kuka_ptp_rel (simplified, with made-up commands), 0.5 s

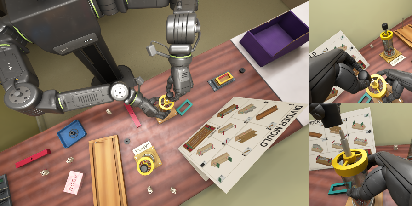R joints 91 0 -100 80 -143 40 -49, 562 241 118, 4 78 -62, 100 -4 1, 47, tips 16 10 104, 20 70 105, 5 69 105, -8 36 47, -18 35 43. L joints 103 61 -79 98 88 -73 42, 564 256 250, -1 -26 -97, -100 4 0, 10, tips 13 -23 104, 13 -54 105, 6 -38 52, -9 -35 47, -18 -35 43. Torso joints 666. Base. Camera 687 144 696, -26 11 -96, 43 90 -2

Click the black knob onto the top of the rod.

R: GRIP(31.8)
L: PTP_REL {A1 -0.83, A2 0.01, A3 -0.11, A4 0.93, A5 -0.80, A6 0.72, A7 0.93}
L: GRIP(0.0)
